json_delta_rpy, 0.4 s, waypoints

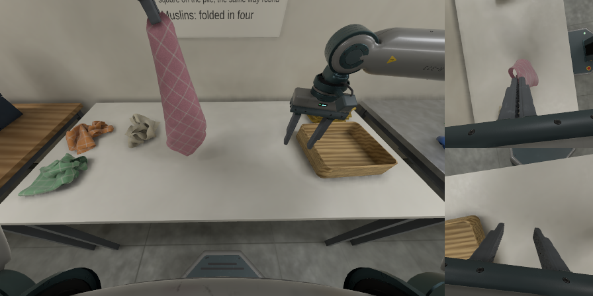R 469 -244 221, 0 0 -100, 26 96 0, 61. L 595 156 512, 9 -26 -96, -100 -1 -9, 3. Base. Head 0 49. Camera 134 -1 576, 66 0 -75, 0 -100 0

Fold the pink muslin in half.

{"right": {"position": {"x": 0.0, "y": 0.1, "z": 0.0}}, "left": {"position": {"x": 0.0, "y": 0.0, "z": 0.1}, "grip": 0.05}, "base": {"forward": 0.0, "left": -0.2, "turn_left": 0.0}, "head": {"pan": 0.0, "tilt": -0.2}}
